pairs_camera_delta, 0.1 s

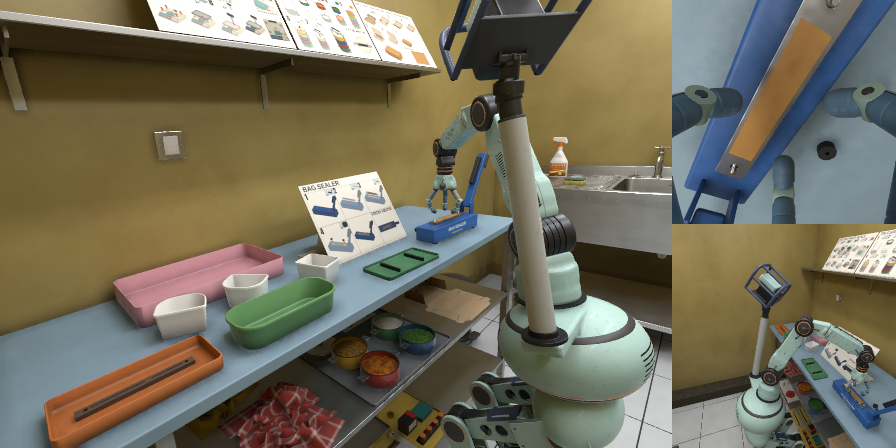R 438 -53 1400, 7 96 25, -63 -16 76, 62, tips 0 -40 140, 34 20 139, -34 19 139. Base. Camera 435, -7 -96 -25

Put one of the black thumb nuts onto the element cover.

grip=+67 thumb thumb_x=+0 thumb_y=-36 thumb_z=+8 index index_x=+31 index_y=+18 index_z=+9 middle middle_x=-31 middle_y=+18 middle_z=+9 | base forward=+0 left=+0 turn_left=+0.0
